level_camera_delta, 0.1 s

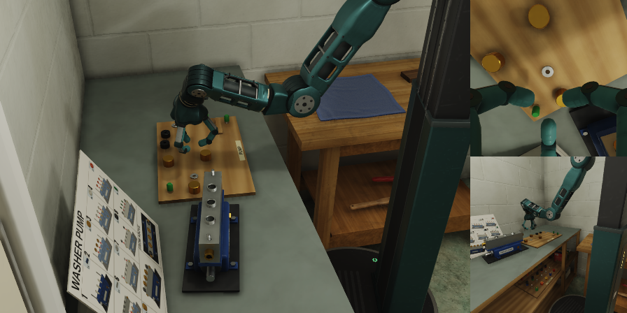R -133 815 1213, 1 100 0, 57 0 -82, 36, tips 0 -26 137, 22 13 136, -23 13 136. Base. Camera 934, -1 57 82, 100 2 0

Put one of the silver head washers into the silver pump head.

R500521500500500500501t500499500i500500500m500500500 B500500500
